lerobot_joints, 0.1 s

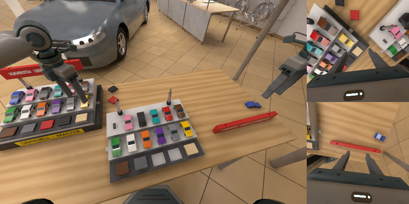R joints 92 76 -75 105 95 -106 13, 505 -516 238, 0 0 -100, 30 -95 0, 64. L joints 88 62 -75 117 96 -103 30, 515 351 204, -1 0 -100, -42 -91 1, 84. Torso joints 673. Base. Head 0 48. Camera 133 0 596, 67 0 -75, 0 -100 0
{"right_j1.pos": 91.9, "right_j2.pos": 75.8, "right_j3.pos": -74.9, "right_j4.pos": 104.9, "right_j5.pos": 94.8, "right_j6.pos": -106.2, "right_j7.pos": 12.5, "right_grip.pos": 50, "left_j1.pos": 88.0, "left_j2.pos": 61.9, "left_j3.pos": -74.7, "left_j4.pos": 116.5, "left_j5.pos": 95.7, "left_j6.pos": -102.7, "left_j7.pos": 30.1, "left_grip.pos": 66, "t1.pos": 672.9, "forward.pos": 0.0, "left.pos": 0.0, "turn_left.pos": 0.0, "pan.pos": 0.0, "tilt.pos": 48.0}

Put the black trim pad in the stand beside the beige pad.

{"right_j1.pos": 92.0, "right_j2.pos": 75.8, "right_j3.pos": -74.8, "right_j4.pos": 104.8, "right_j5.pos": 94.9, "right_j6.pos": -106.3, "right_j7.pos": 12.5, "right_grip.pos": 50, "left_j1.pos": 88.0, "left_j2.pos": 54.3, "left_j3.pos": -77.0, "left_j4.pos": 105.4, "left_j5.pos": 91.9, "left_j6.pos": -101.4, "left_j7.pos": -0.4, "left_grip.pos": 66, "t1.pos": 671.9, "forward.pos": 0.0, "left.pos": -0.2, "turn_left.pos": 0.0, "pan.pos": -0.1, "tilt.pos": 48.0}
